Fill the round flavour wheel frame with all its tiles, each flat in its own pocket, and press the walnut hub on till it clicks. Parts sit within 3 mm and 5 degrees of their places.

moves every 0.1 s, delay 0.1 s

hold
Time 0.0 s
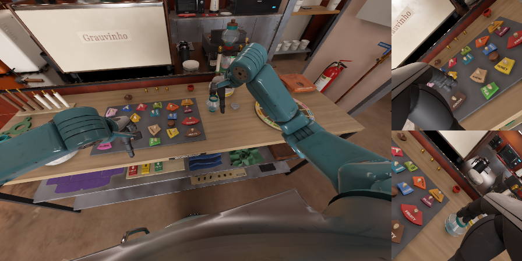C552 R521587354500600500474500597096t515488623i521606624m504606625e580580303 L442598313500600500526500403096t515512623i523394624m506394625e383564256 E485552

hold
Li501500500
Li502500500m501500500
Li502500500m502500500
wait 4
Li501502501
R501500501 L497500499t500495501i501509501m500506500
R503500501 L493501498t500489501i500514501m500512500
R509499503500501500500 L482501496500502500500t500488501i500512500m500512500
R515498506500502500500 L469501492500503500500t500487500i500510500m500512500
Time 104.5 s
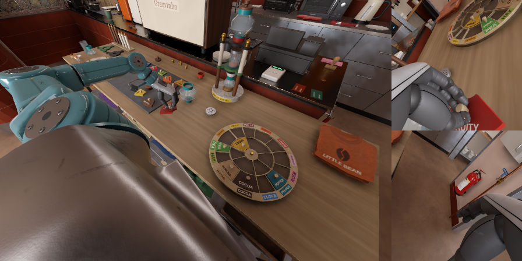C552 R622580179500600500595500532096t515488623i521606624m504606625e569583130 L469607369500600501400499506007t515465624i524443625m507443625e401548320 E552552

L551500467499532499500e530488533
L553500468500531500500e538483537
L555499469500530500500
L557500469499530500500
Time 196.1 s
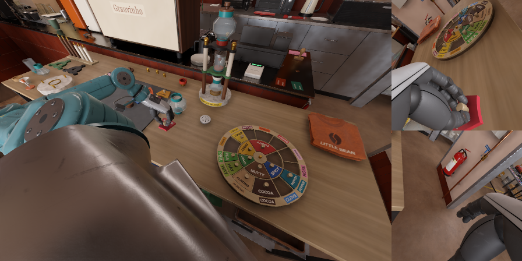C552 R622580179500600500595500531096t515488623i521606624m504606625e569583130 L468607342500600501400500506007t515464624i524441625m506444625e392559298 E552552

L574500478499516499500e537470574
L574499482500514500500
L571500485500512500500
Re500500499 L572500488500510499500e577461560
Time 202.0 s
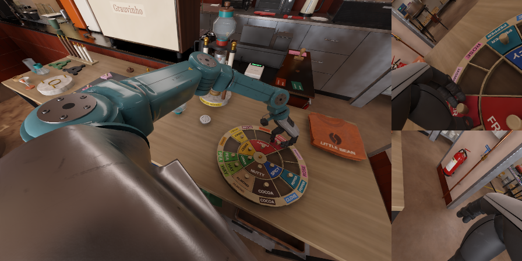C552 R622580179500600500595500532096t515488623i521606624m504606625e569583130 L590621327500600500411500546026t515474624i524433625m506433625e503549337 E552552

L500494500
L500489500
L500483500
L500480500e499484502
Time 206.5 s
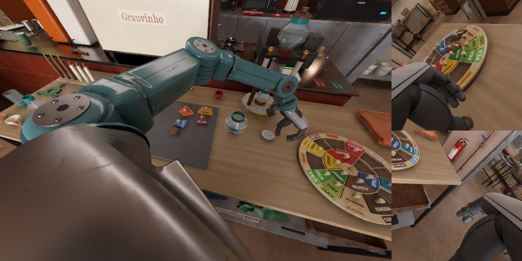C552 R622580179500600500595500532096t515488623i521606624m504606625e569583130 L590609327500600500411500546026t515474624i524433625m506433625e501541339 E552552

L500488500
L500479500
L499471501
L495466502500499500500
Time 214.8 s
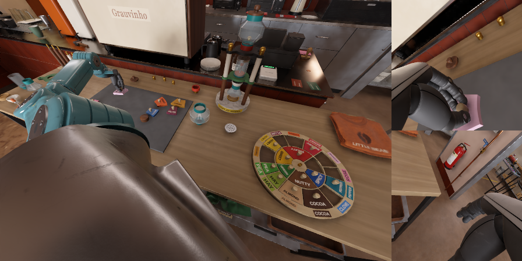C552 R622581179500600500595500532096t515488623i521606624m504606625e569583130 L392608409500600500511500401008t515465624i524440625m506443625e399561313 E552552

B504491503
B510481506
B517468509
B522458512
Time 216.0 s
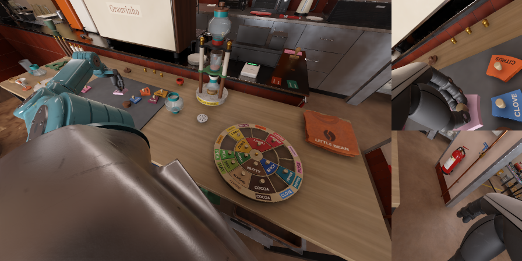C552 R622581179500600500595500532096t515488623i521606624m504606625e569583130 L392608409500600500511500401008t515465624i524440625m506443625e400561313 E552552

B508485505
hold
hold
hold
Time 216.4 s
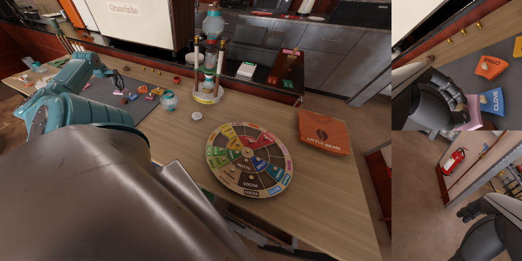C552 R622581179500600500595500532096t515488623i521606624m504606625e569583130 L392608409500600500511500401008t515465624i524440625m506443625e399561313 E552552

hold
hold
hold
hold
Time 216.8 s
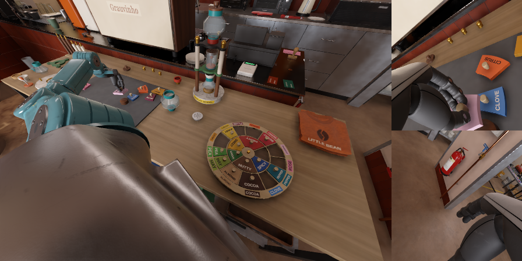C552 R622580179500600500595500532096t515488623i521606624m504606625e569583130 L392608409500600500511500401008t515465624i524440625m506443625e400561313 E552552

L502500498500501500500
L504500494500502500500
L510500484500506500500
L519500474500510500500
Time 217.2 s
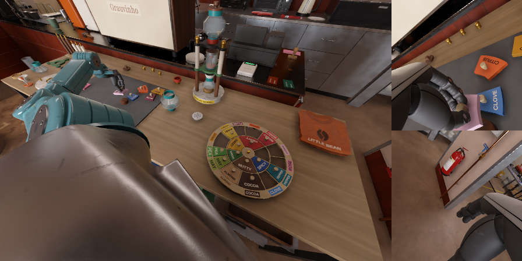C552 R622580179500600500595500532096t515488623i521606624m504606625e569583130 L393608408500600500509500400008t515465624i524440625m506443625e399562312 E552552

L529500462500515500500
L538500453500520500500t500496499m500503498e489513459
L544500448500523500500t500495499m500504498e492514458
L548500447499524499500t500494498i500503499e492506459
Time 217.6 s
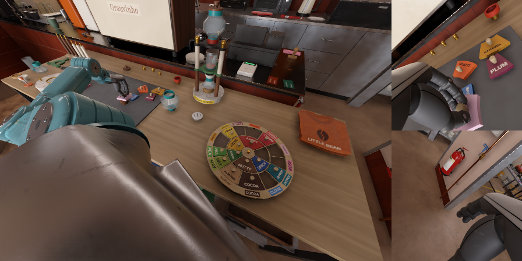C552 R622580179500600500595500531096t515488623i521606624m504606625e569583130 L405608393500600501488501401008t515465624i524440625m506443625e394566297 E552552

L550500448499525499500e488487465
L552500449499526500500e484467473
L554500451499526500500e484455483
L556501453499526499500e488451494
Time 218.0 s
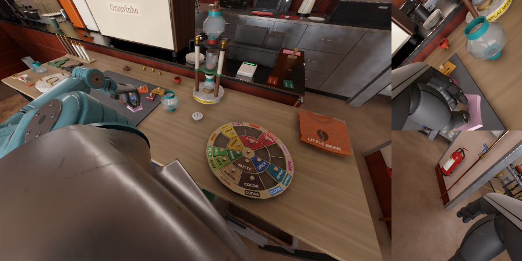C552 R622580179500600500595500532096t515488623i521606624m504606625e569583130 L425608371499600501454500411007t515464624i524441625m507443625e390561282 E552552

L558501455499526499500e492450506
L559501457499526499500e497458517
L561500460499526499500e501478524
L562501462499527499500e505494532
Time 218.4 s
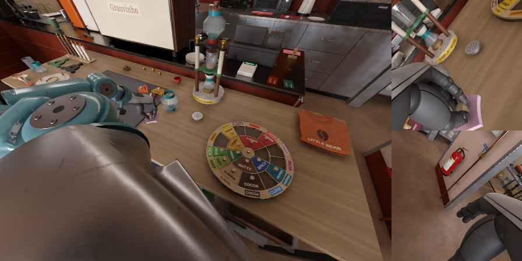C552 R622580179500600500595500531096t515488623i521606624m504606625e569583130 L449608352499600501425500434007t515464624i524441625m507443625e386542284 E552552

L564501465499527499500e510505542
L565500468500526499500e517507553
L566500471500526499500e526505564
L567500473499526500500e537503573
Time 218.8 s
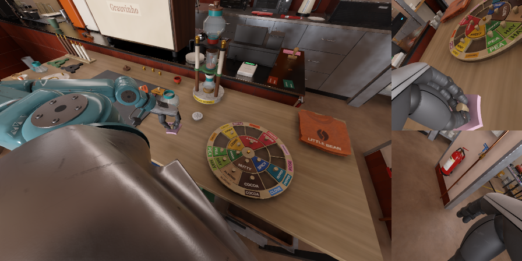C552 R622580179500600500595500531096t515488623i521606624m504606625e569583130 L476608337500600501405500467007t515464624i524441625m507443625e390542301 E552552

L567500475499526500500
L569499478500526499500
L570499481500526499500
L570500483500526500500e585488553
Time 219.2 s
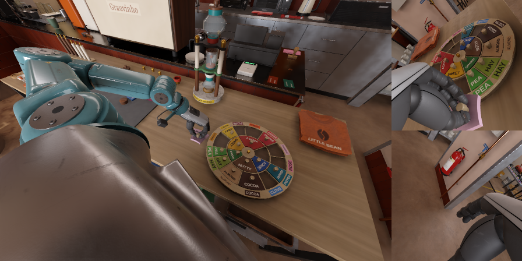C552 R621580179500600500595500531096t515488623i521606624m504606625e569583130 L505607326500600500400500505007t515464624i524441625m507443625e411541332 E552552

L571500487500526500500e589487539
L571500490500525499500e589488525
L572500492500525499500e586496513
L572499494500524499500e581503503
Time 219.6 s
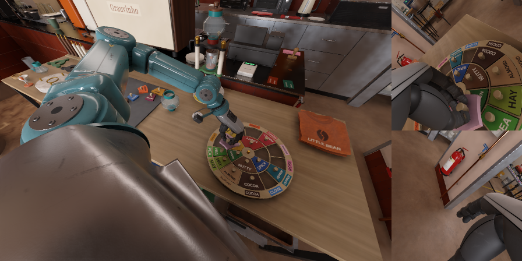C552 R622581179500600500595500531096t515488623i521606624m504606625e569583130 L535608320499600500409499542007t515464624i524441625m507443625e448537350 E552552

L572500496500524499500
L571502498500524499500
L565506500500521499500
L556512501500518499500
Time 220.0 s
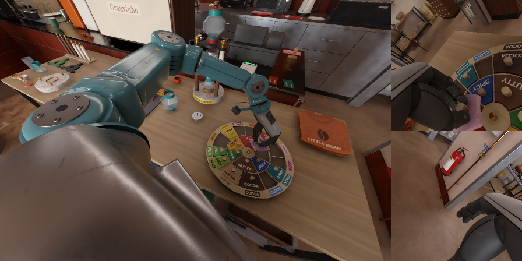C552 R622580179500600500595500531096t515488623i521606624m504606625e569583130 L565608319499600500430500571007t515464624i524441625m507443625e483541348 E552552

L540516502501513499500
L524517502501508499500
L511515503
L504511502
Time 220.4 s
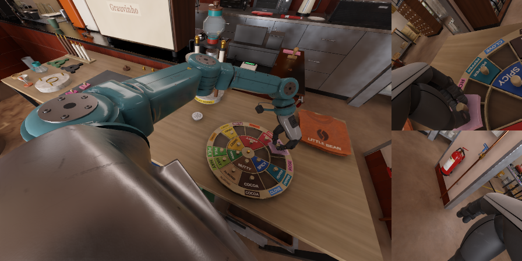C552 R622580179500600500595500531096t515488623i521606624m504606625e569583130 L583614319500600499446500584007t515464624i524441625m507443625e504550336 E552552

L501506501t501496499i499502499m499502499
Lt501497499
hold
Lt500497499
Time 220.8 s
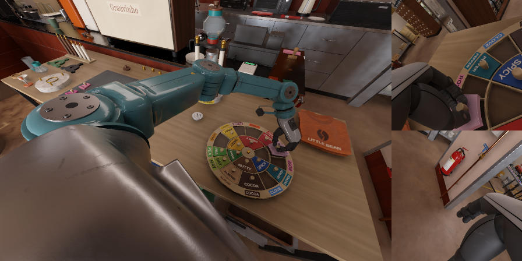C552 R622580179500600500595500532096t515488623i521606624m504606625e569583130 L584617319500600500446500584007t516464624i524440625m506443624e506552335 E552552

Lm500501500
hold
hold
L499500501
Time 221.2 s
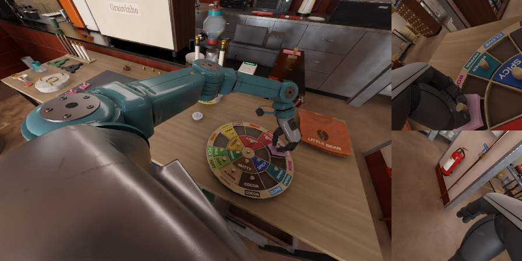C552 R622580179500600500595500532096t515488623i521606624m504606625e569583130 L584617319500600500446500584008t515465624i524441625m506443625e506552335 E552552

hold
hold
hold
L501501500500501500500
L501502500500502500500
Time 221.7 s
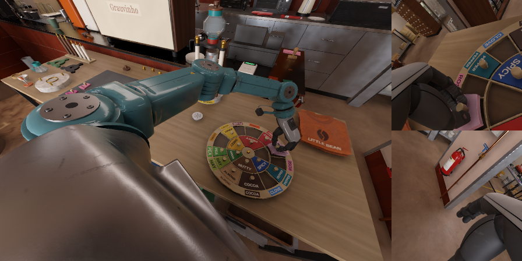C552 R622580179500600500595500532096t515488623i521606624m504606625e569583130 L584617319500600500446500584008t515465624i524441625m506443625e506552335 E552552

L501504500
L500505500
L500505500
L500505500
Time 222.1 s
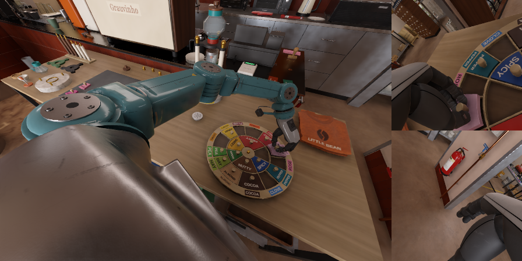C552 R622580179500600500595500532096t515488623i521606624m504606625e569583130 L584618319500600500448500585008t515465624i524441625m506443625e507553334 E552552

L500506500e502500498
L500506500
L500504500
L500503499
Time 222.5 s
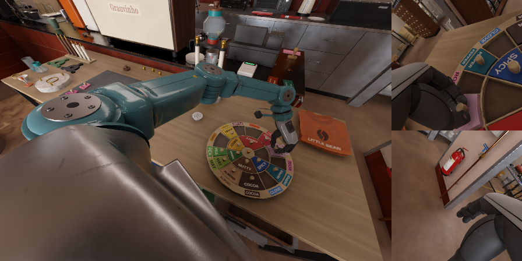C552 R622581179500600500595500532096t515488623i521606624m504606625e569583130 L585621320500600500448500585008t515465624i524441625m506443625e507554333 E552552

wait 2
L500500500
hold
Lt499497500i500501500
Lt500499500
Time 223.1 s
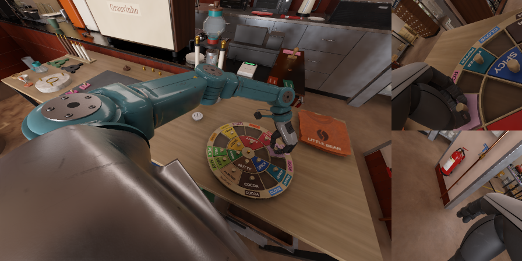C552 R622581179500600500595500532096t515488623i521606624m504606625e569583130 L585622319500600500448500585008t515465624i524440625m506444625e507554333 E552552

Lt500501500i500499500m500499500
Li500499500m500498500
Lt500502500i500498500m500497500
Lt500503500i500497500m500497500
Lt500506500i500494500m500493500
Lt500506500m500493500
Lm501494500
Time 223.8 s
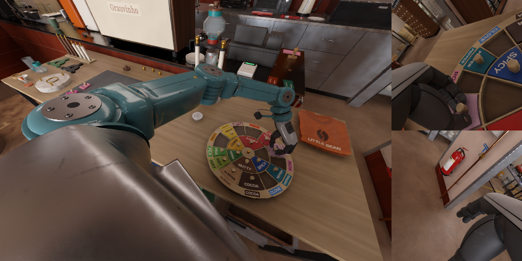C552 R622581179500600500595500532096t515488623i521606624m504606625e569583130 L585622319500600500448500585019t515470624i524435625m506437625e507554333 E552552

hold
Lt500501500
L500499500
L500497500
L500493501
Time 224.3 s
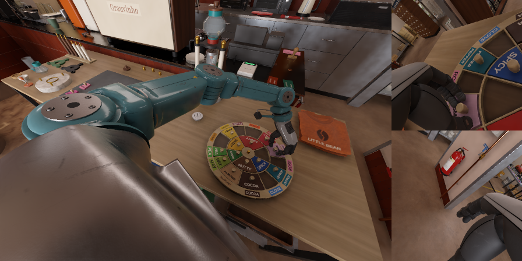C552 R622581179500600500595500532096t515488623i521606624m504606625e569583130 L585622319500600500448500585025t515473624i524433625m507433625e507554333 E552552

L500488501
L498477501500499500500
L494467504500498500500
L483459511500493500500e474473522
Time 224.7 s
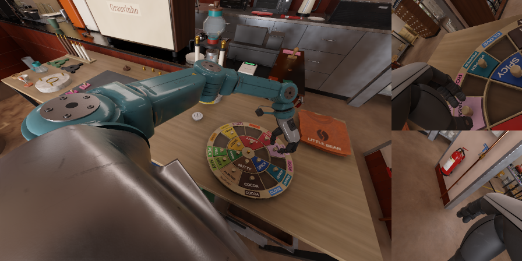C552 R622581179500600500595500532096t515488623i521606624m504606625e569583130 L584616319500600500447500585025t515473624i524433625m507433625e506551335 E552552

L471455518500488500500e459468529
L457454527500483500500e441467530
L446456534499478500500e428470526
L439461538499475500500
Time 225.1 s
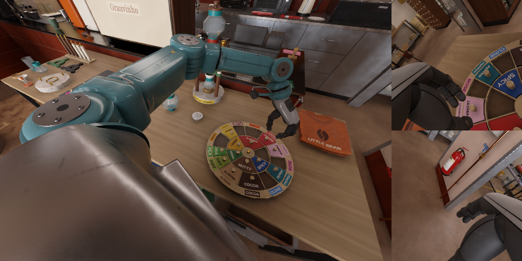C552 R622581179500600500595500532096t515488623i521606624m504606625e569583130 L573598327500600501434500575025t515473624i524433625m507433625e489539346 E552552

L436470539499474501500
L436481540499474501500
L436490540500474501500
L435496540500474501500
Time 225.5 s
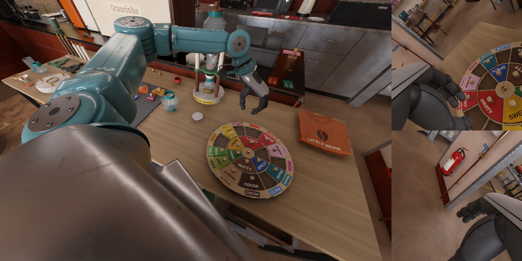C552 R622581179500600500595500532096t515488623i521606624m504606625e569584130 L546585344501600500411501545025t515473624i524433625m507433625e455532350 E552552

L435499541500474501500
L435500541500474500500
L436501541500473500500
L436501541500473501500e455513471
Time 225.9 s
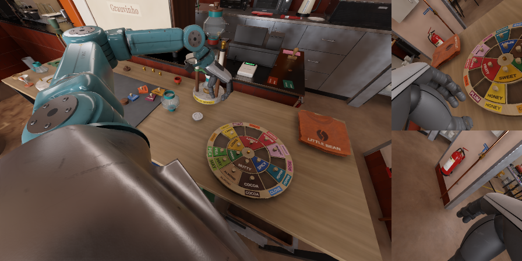C552 R622581179500600500595500532096t515488623i521606624m504606625e569584130 L519584361501600500400501508025t515473624i524433625m507433625e427536343 E552552

L436500540500474501500e463515473
Re503502500 L436500540500474501500e469515474
L436499541500474500500e475511475
L436500540500473500500e480508479
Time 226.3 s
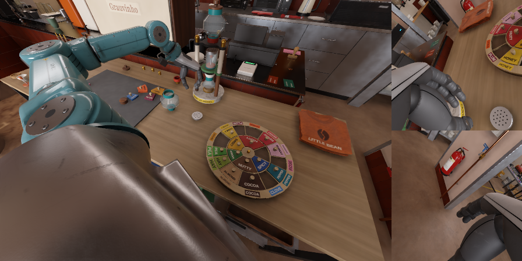C552 R621580179500600500595500532096t515488623i521606624m504606625e569583130 L491582378500600500405500469025t515473624i524433625m507433625e409541330 E552552

L435501540500473501500e485506483
L436501541500474501500e491505489
L437500541500474501500
L437500540501474501500
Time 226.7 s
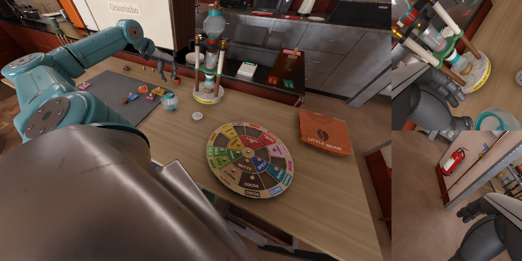C552 R622580179500600500595500532096t515488623i521606624m504606625e569583130 L463583395501600500424500435025t515473624i524433625m507433625e403544323 E552552

L439503538501475501500
L448510534501478500500
L458519528500482501500e506500506
L473528519500488501500e505503504
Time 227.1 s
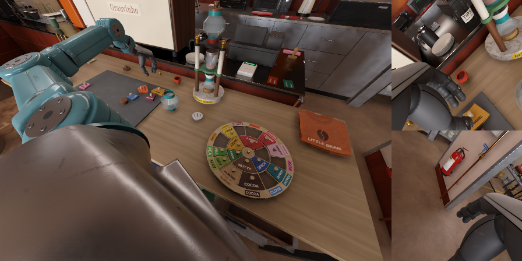C552 R622580179500600500595500532096t515488623i521606624m504606625e569583130 L438585411501600500452500412025t515473624i524433625m507433625e403544323 E552552

L486535511501494501500
L495540505
L499542502
L500540501
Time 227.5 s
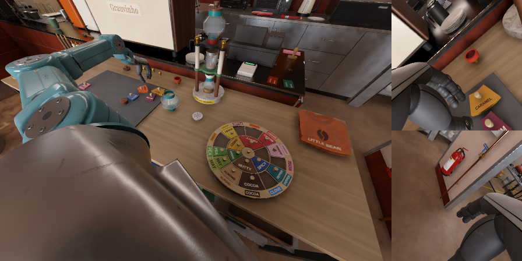C552 R622581179500600500595500532096t515488623i521606624m504606625e569583130 L430600416500600500463500407025t515473624i524433625m507433625e404545325 E552552

L500536500
L500527500
L501518500
L501509500
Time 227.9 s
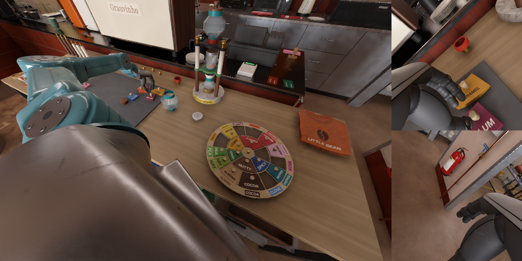C552 R622580179500600500595500532096t515488623i521606624m504606625e569583130 L430615416500600500463500407025t515473624i524433625m507433625e407545327 E552552

hold
hold
hold
L500505499t500495500i500505500m500505500
L500511499t500490500i500510500m500510500
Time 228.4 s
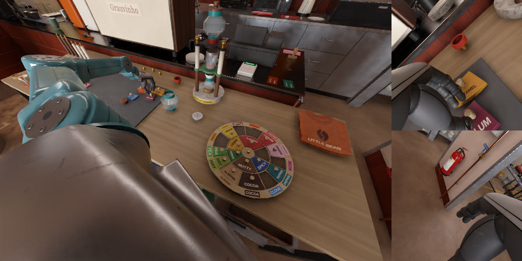C552 R622580179500600500595500532096t515488623i521606624m504606625e569583130 L430617416500600500463500407025t515473624i524433625m507433625e407545328 E552552

L500513500t500497500i500501500m500501500
L500512500i500501500m500501500
L499508500500499500500t500497500i500504500m500504500
Lt500497500i499503500m500502500
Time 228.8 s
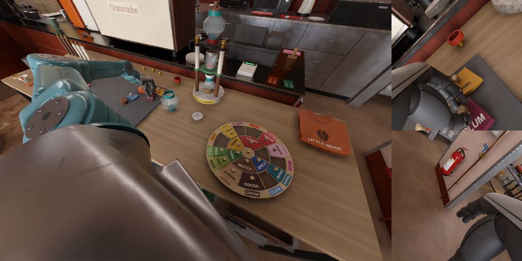C552 R622580179500600500595500532096t515488623i521606624m504606625e569583130 L430622416500600500463500407015t515468624i524438625m507438625e409546329 E552552

L500500500t501493498i499504499m500503499
Lt500499500i500501500m500501500
Lt500497499i500503499m500503499
Lt500494499i499505499m499504499
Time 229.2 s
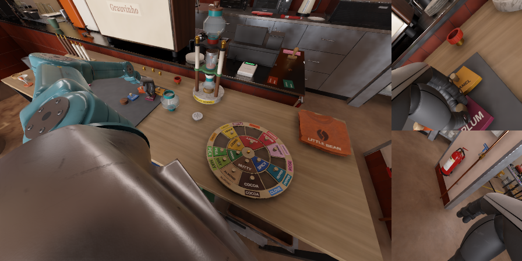C552 R622580179500600500595500532096t515488623i521606624m504606625e569583130 L430622416500600500464500407009t515465624i524441625m507441625e409545330 E552552

L500499500t501492498
L500495500
L500491499500501500500m500503499
L499484495500502500500t500493498i500505498
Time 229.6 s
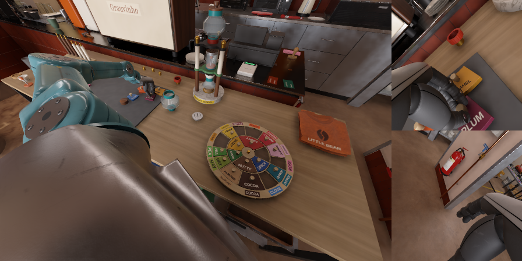C552 R622580179500600500595500532096t515488623i521606624m504606625e569583130 L430622416500600500464500407008t515465624i524442626m506442625e409545329 E552552

L497478489500505500500
L493476476500510500500
L490477462500516500500
L489482448500523500500
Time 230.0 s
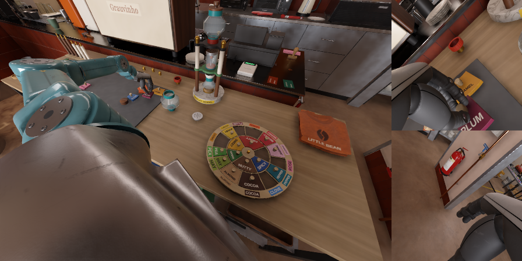C552 R622580179500600500595500532096t515488623i521606624m504606625e569583130 L429613411500600500456500410007t515464624i524443625m506442625e403546322 E552552

L491487439500529500500e475515452
L496494436499532499500
L503499437499534499500
L511500440499535500500
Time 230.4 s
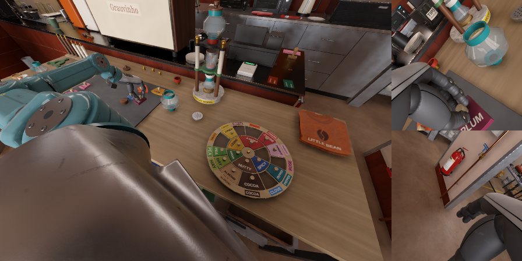C552 R622580179500600500595500531096t515488623i521606624m504606625e569583130 L425607387499600501426500433007t515465624i525443625m506442625e392551303 E552552

L518500443499536500500
L526501448499536499500
L533501453498536499500
L541501459498536500500e502501507
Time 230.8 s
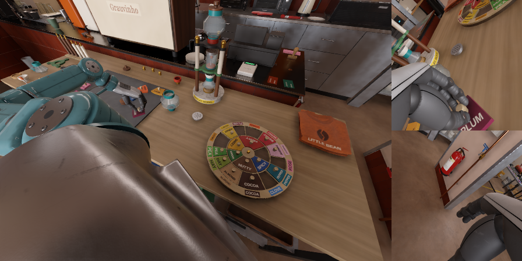C552 R622580179500600500595500531096t515488623i521606624m504606625e569583130 L432607363499600502402500478007t515465624i525443625m506442625e389552293 E552552

L548501464499536500500e505500518
L555501469499535499500e510499531
L561500474499534499500e515497542
L565500481499533500500
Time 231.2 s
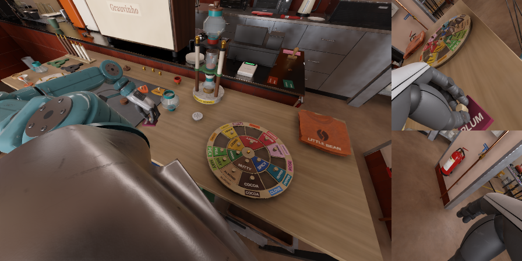C552 R622580179500600500595500532096t515488623i521606624m504606625e569583130 L451608348500600501405499530007t515465624i525443625m506442625e391552299 E552552

L568500485499531500500
L570500490499529499500
L571499494500528499500
L573500497500527500500
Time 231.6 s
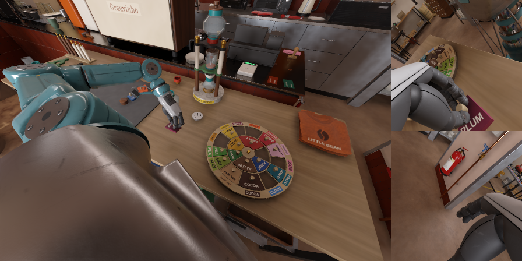C552 R622580179500600500595500531096t515488623i521606624m504606625e569583130 L479607341500600500428500570007t514465624i525443625m506442625e405546325 E552552

L575500500500525500500
L575500503500524499500
L575500505500523499500t502493498i498503499
L575501507500522499500
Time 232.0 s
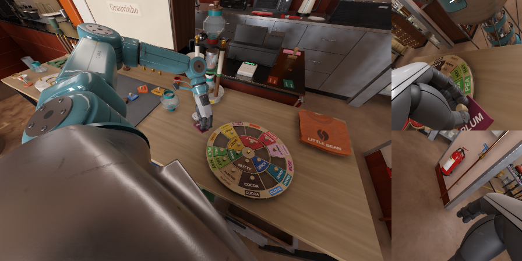C552 R622580179500600500595500531096t515488623i521606624m504606625e569583130 L510607341499600500460499591007t514465624i525443625m506442625e440534348 E552552

L574502508500521499500
L567506507500518499500e587512488
L557512507501515500500e578517479
L541516506501511499500e558522478
